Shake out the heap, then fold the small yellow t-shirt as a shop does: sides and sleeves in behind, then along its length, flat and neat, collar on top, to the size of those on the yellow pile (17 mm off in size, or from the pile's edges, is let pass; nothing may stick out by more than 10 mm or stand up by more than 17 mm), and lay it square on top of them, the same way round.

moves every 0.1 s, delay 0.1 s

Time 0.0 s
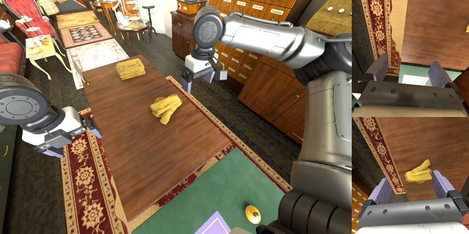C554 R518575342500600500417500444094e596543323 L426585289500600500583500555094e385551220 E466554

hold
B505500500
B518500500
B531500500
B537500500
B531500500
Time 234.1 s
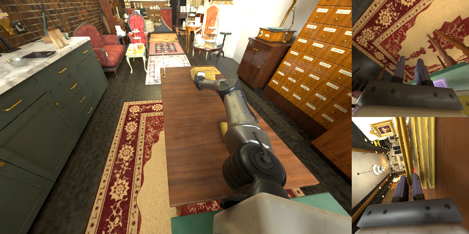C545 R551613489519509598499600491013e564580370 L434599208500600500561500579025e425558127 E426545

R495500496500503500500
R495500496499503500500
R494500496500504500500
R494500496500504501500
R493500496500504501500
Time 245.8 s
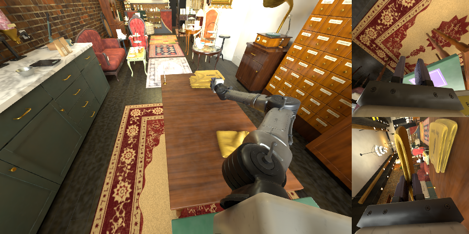C545 R570610460488500599500600500013e609585344 L435600208500600500561500579025e425559127 E426545

R490499501 B500500495
R488500502500499500500 B500500493
R486500502500498500500 B500500492
R485499502500498500500 B500500491
R482499502500498500500 B500500489
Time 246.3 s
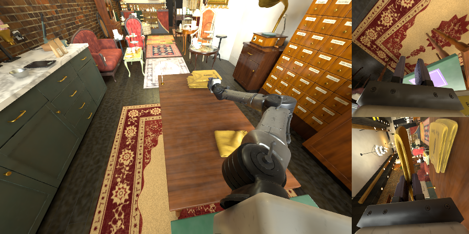C545 R564610461485500599500600500013e607585346 L435600208500600500561500579025e425559127 E426545

R479500502500498500500 B500500488
R478500502500497500500 B500500487
R476499502500497500500 B500500487
R474500502500497500500 B500500485
R471500502500496500500 B500500484
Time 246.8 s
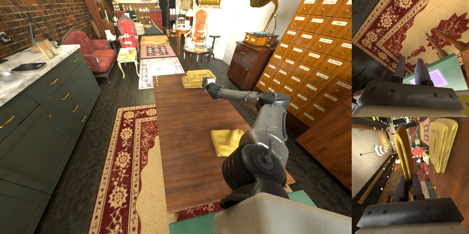C545 R552610462481500598500600500013e602584351 L435600208500600500561500579025e425559127 E426545

R470500501500496500500 B500500483
R469500501500496500500 B500500482
R468500501500496500500e485502511 B500500481
R465499500501496500500 B500500480
R464499499501496500500 B500500480
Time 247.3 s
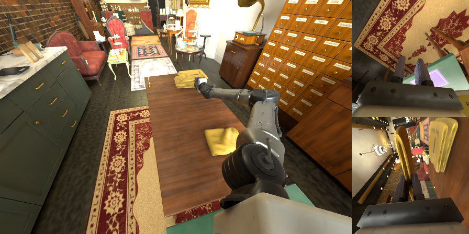C545 R535610462474500597500600500013e595583356 L435599208500600500561500579025e425558127 E426545

R463500499500496500500 B500500479
R462500499500495500500 B500500478
R460500498500495500500 B500500477
R459499497500495500500 B500500477
R459500496500495500500 B500500477
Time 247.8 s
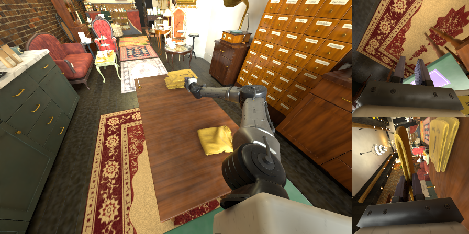C545 R515610462466500594500600500013e584581363 L435599208500600500561500579025e425558127 E426545

R458500495500495500500 B500500476
R457500494500495500500 B500500475
R456499494500495500500 B500500474
R456499493500495501500 B500500474
R455500492500495500500 B500500474
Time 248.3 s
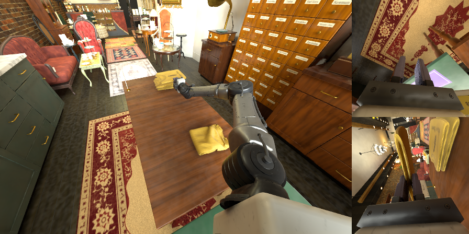C545 R493609459458500591500600500013e571579368 L435599208500600500561500579025e425558127 E426545

R455500490500494500500 B500500474
R455499489500494500500 B500500474
R456499489500494500500 B500500473
R455500488500495500500e469495505 B500500473
R456500487500495500500e469495505 B500500473
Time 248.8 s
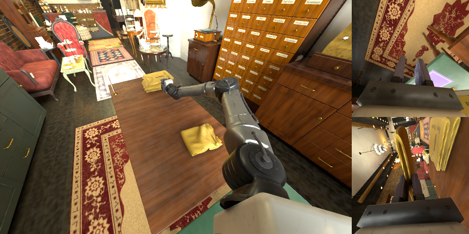C545 R470610454449500586500600500013e556578372 L435599208500600500561500579025e425559127 E426545

R455500486500495500500e468494504 B500500474
R456500486501494500500e469495502 B500500474
R457499485501494501500 B500500474
R458499484500495500500 B500500474
R459499483500495500500 B500500474
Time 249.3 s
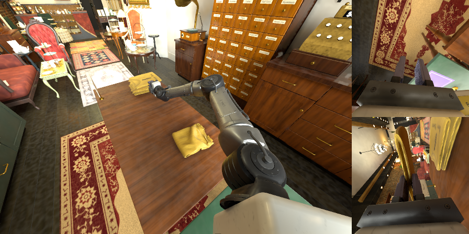C545 R448610446441500581500600500013e540576373 L435600208500600500561500579025e425559127 E426545

R460500482500495500500 B500500475
R461501482500495500500 B500500475
R462500482500495500500e471499497 B500500476
R462500482500495500500e471497495 B500500476
R464499482500495501500 B500500477
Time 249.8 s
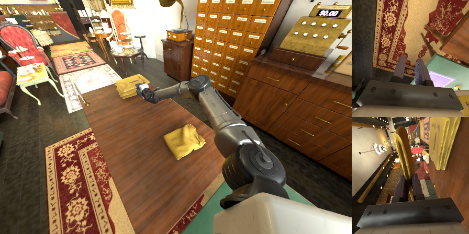C545 R428610437434500575500600500013e525575371 L435600208500600500561500579025e425559127 E426545

R465500482500495500500 B500500477
R468500482500496500500 B500500478
R468499481500496500500 B500500479
R470500482500496500500 B500500480
R471500482500496500500 B500500481
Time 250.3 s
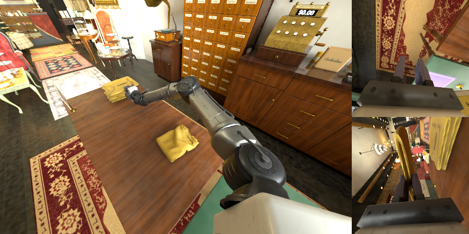C545 R411610428428500570500600500013e513576368 L435600208500600500561500579025e425559127 E426545

R473500483500496500500e480499492 B500500481
R474499483500496500500e479499492 B500500482
R476499484501496501500e480501492 B500500483
R477499484500497501500 B500500485
R480500485500497500500 B500500486
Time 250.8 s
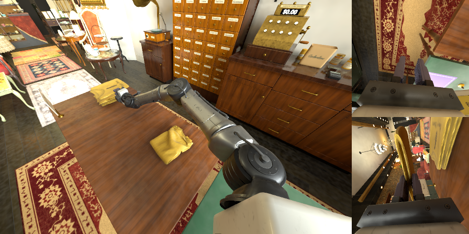C545 R398610420424499565500600500013e503577364 L435599208500600500561500579025e425559127 E426545

R481500486500497500500 B500500487
R483500488 B500500487
R485500489500498500500 B500500489
R486500489500498500500 B500500490
R488500491500498500500 B500500491
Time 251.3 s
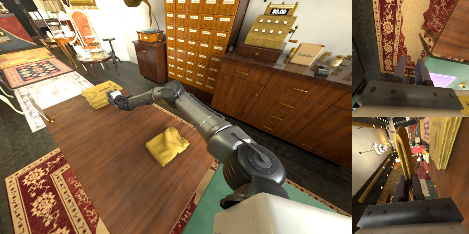C545 R389610413421500562500600500013e497578361 L435600208500600500561500579025e425559127 E426545

R489500492500498500500 B500500492
R492500494 B500500494
R493500494 B500500495
R495500495500499500500 B500500496
R497500497
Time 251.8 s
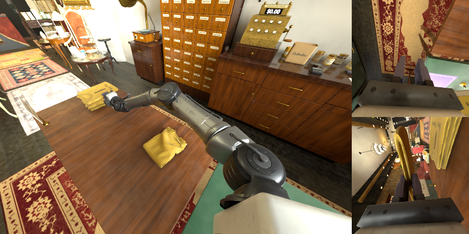C545 R385610410420500560500600500013e494578359 L435599208500600500561500579025e425559127 E426545

R499499499 B500500499
hold
R499500500
hold
R500500500
hold
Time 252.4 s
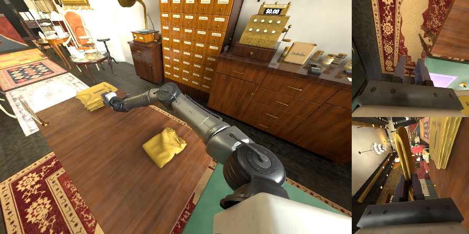C545 R384610410420500559500600500013e493579359 L435599208500600500561500579025e425559127 E426545

hold
hold
R501500500
R507500499500498500500
R515500498500496500500
R527500497500493500500
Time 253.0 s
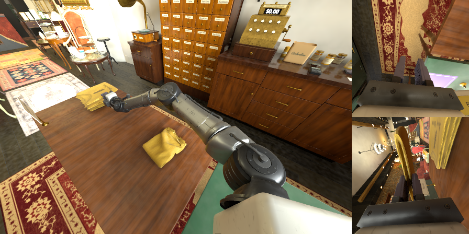C545 R386610409419500558500600500013e497578361 L434599208500600500561500579025e425559127 E426545

R537499495500490500500
R543499494500488501500
R545500493500487501500e553497519
R545501493500487500500
R545500493500487500500
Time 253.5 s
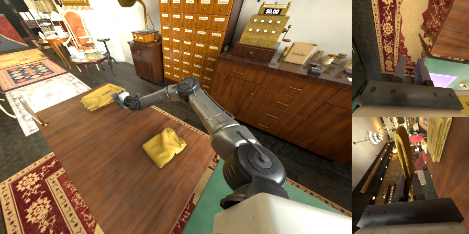C545 R406610406409500542500600500013e523576371 L435599208500600500561500579025e425559127 E426545

R546500493500487500500
R547500493501487500500
R547500493501487500500
R546500493500488500500
R544500493500488501500
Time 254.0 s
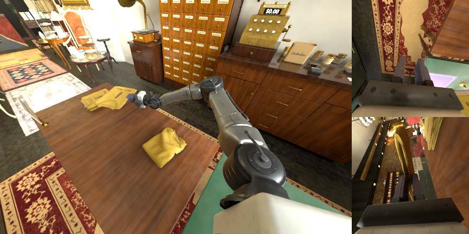C545 R429610402402500521501600500013e549578372 L435599208500600500561500579025e425558127 E426545

R541500494500489501500
R533501495500491500500
R523501497500493500500
R511500498500496500500
hold
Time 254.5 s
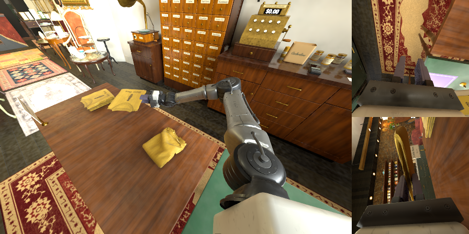C545 R446610399400500506500600500013e563578370 L435599208500600500561500579025e425558127 E426545

hold
hold
hold
R499500500
R497500499 B500500498
R495500497500499500500 B500500496
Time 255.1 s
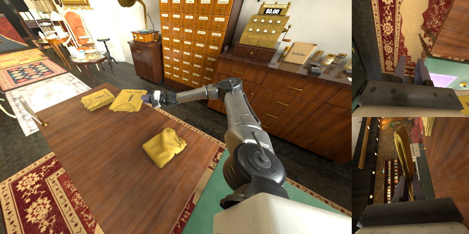C545 R446610399400500505500600500013e563578371 L435599208500600500561500579025e425558127 E426545

R493500496 B500500494
R491499496500498500500 B500500494
R490499495 B500500492
R488500494500498501500 B500500491
R487500493500498501500 B500500489
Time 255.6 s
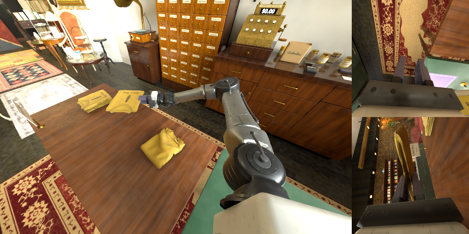C545 R441610397400500503500600500013e559578371 L435599208500600500561500579025e425558127 E426545

R484500491500497500500 B500500488
R483500491500497500500 B500500486
R481500489500497500500e482497503 B500500485
R481500488500497500500e482495503 B500500484
R479499487500497500500e480497501 B500500483
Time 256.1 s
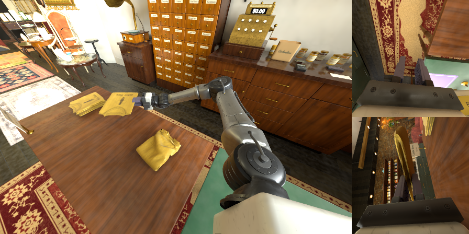C545 R432610392400500497500600500013e551577372 L435600208500600500561500579025e425559127 E426545

R478500486500496500500 B500500482
R477500485500496500500 B500500480
R475499484500496500500 B500500479
R475500483500496500500 B500500479
R474500481500495500500 B500500478
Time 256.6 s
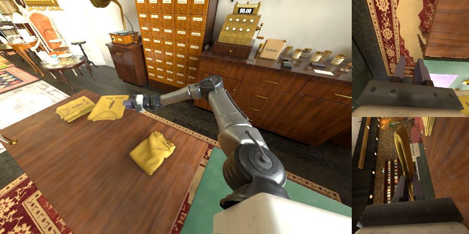C545 R420610384400500490500600500013e539577373 L435600208500600500561500579025e425559127 E426545

R474500480499495500500 B500500477
R474499480499495500500 B500500476
R473499479500495501500 B500500476
R473500477500495501500 B500500475
R472500476500495500500 B500500475
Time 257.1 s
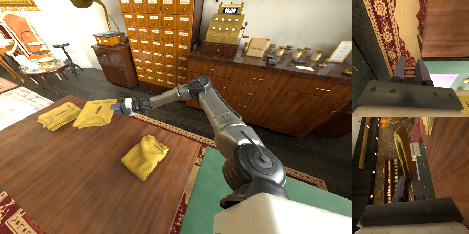C545 R406610373402500481500600500013e526577371 L435600208500600500561500579025e425559127 E426545

R473500475500495500500 B500500474
R473499475500495500500 B500500474
R473500474500495500500 B500500473
R474500474500495500500 B500500474
R474500473500495500500 B500500474
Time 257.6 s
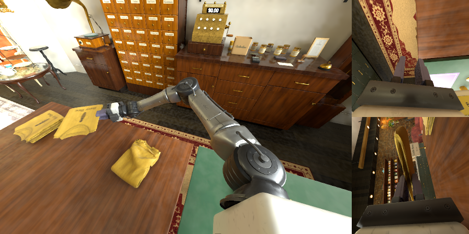C545 R392610360404500472500600500013e511577367 L435600208500600500561500579025e425559127 E426545

R475499473500495500500 B500500474
R475499472500494500500 B500500474
R477500472500494500500 B500500474
R477500472500495501500 B500500474
R478500472500495500500 B500500475
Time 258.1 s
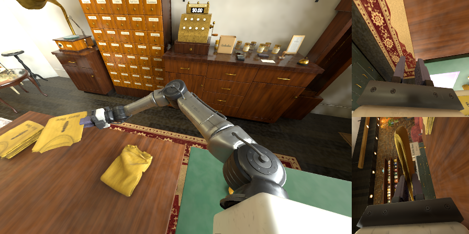C545 R380610346407500463500600500013e498577361 L435600208500600500561500579025e425559127 E426545

R479500472500495500500 B500500476
R480499473500495500500 B500500476
R481500473500496500500 B500500476
R482500474500496500500 B500500477
R483500474500496500500 B500500479
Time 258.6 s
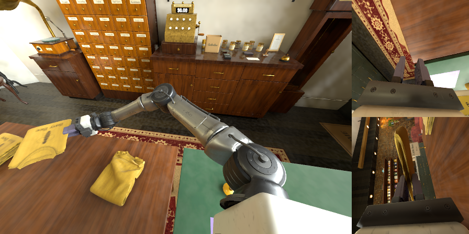C545 R369610332410500456500600500013e486578354 L435600208500600500561500579025e425559127 E426545

R484500475500496500500 B500500480
R485500476500496501500 B500500480
R486500478500496501500 B500500481
R488500479499496500500 B500500482
R489500479500497500500 B500500483
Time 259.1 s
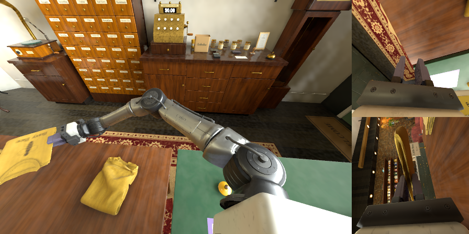C545 R362610320414500449500600500013e477578346 L435600208500600500561500579025e425559127 E426545

R490500481500497500500 B500500485
R491500482500497500500 B500500486
R491499484500497500500 B500500487
R492500486 B500500488
R493500488500498500500 B500500490
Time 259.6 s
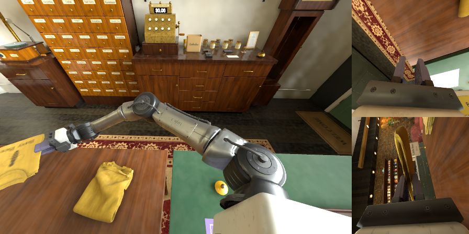C545 R357610311417500445500600500013e471578340 L435600208500600500561500579025e425559127 E426545

R495500489 B500500492
R496499490500498500500 B500500493
R497500493 B500500494
R498500496 B500500496
R499500497 B500500497
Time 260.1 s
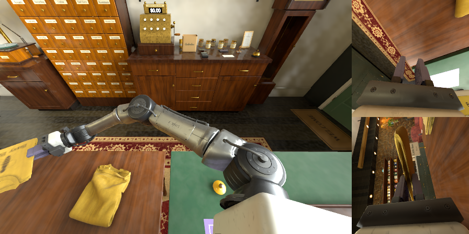C545 R355610307418501443500600500013e469579337 L435600208500600500561500579025e425559127 E426545

R499500497
hold
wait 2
E501500
E514504
E540512
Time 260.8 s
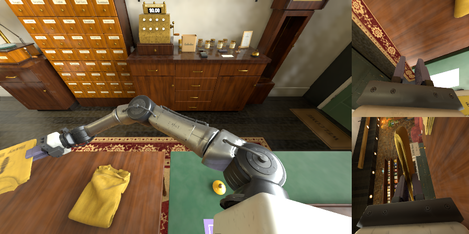C545 R355610307418501443500600500013e468579336 L434600208500600500561500579025e425559127 E426545

E574522
E608532
E634539
E649544
E650544
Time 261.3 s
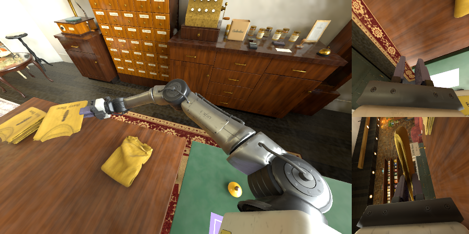C553 R402608363401501485501600500013e518576340 L431597239500600500590500544025e387556171 E452553

E637541
E612533
E577523
hold
hold
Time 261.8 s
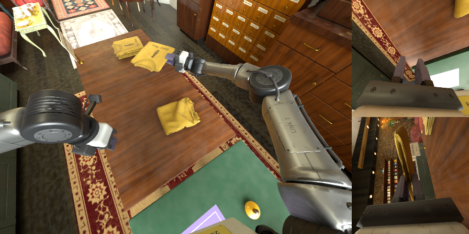C563 R491605396410501543501600500013e574574312 L446594278500600500599500487025e371553245 E486563

hold
hold
hold
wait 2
L503500502500502500540
L506500505500504500540
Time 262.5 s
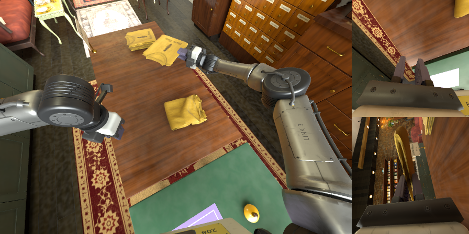C564 R502605396413501549501600500013e579573308 L449594281500600500598500480025e372553254 E490564

L509500508500506500540
L511501510500507500540
L513502512500509500540
L516503513500510500540
L518504515500512500539
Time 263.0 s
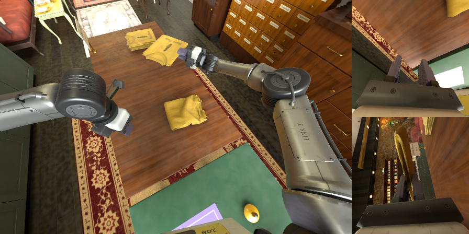C564 R502605396413501549500600500013e579573308 L455595287500600500594500466050e378553261 E490564

L520506517500514500500
L522508520500516500500
L523510521501517500500
L524512521501518500500
L523514520500518499500
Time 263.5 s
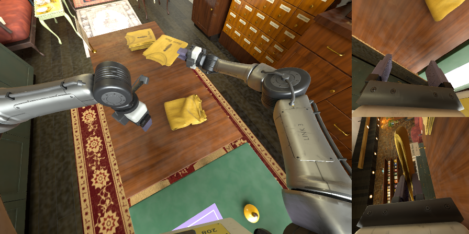C564 R502605396413501549501600500013e579573308 L466599296499600500581501441080e389557271 E490564

L523515520500518499500
L522516520500517500500e523508516
L522518519500517500500e523508515
L521519519501517500500e523511514
L520521519501518500500e523511513
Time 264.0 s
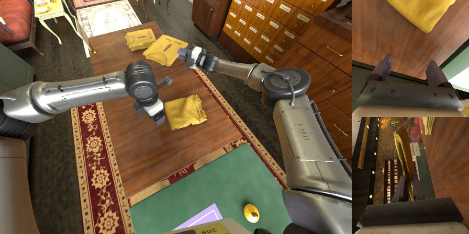C564 R502605396413501549501600500013e578573308 L478608306500600500559500419080e401562279 E490564

L520521519500518500500
L520522518500518500500
L520523518500517499500
L519524518501514499500
L518527518501511500500
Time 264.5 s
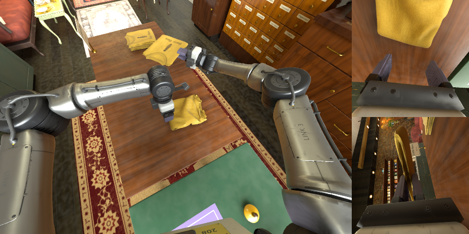C564 R502605396413501549501600500013e578573308 L488619316500600500532500405080e413569285 E490564

L518531517
L516533515500502500500
L510531510
L505528505
L501525501
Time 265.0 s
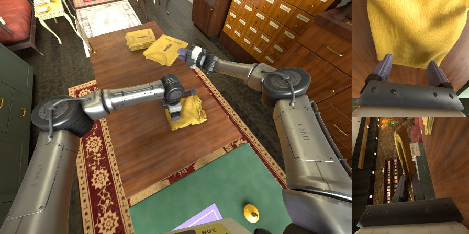C564 R502605396413501549501600500013e578573308 L495635322500600500527500404080e422578287 E490564

L500522500e503508500
L500517500e502505500
L500512501e502505500
L500507500
hold
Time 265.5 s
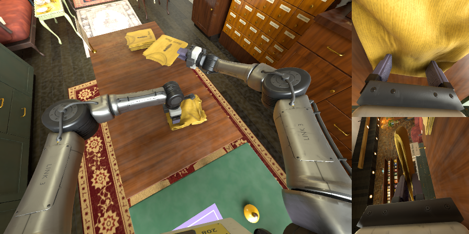C564 R502605396413500549500600500013e579573308 L495642322500600500527500404080e423581287 E490564

hold
hold
L497505498
L494505497
L491505496
L488505494
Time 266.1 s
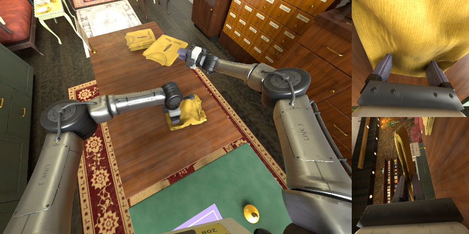C564 R502604397413501549501600500013e578573307 L494642322501600500527500404080e421581286 E490564

L486505493
L486505493
L488505494
L490505495
hold
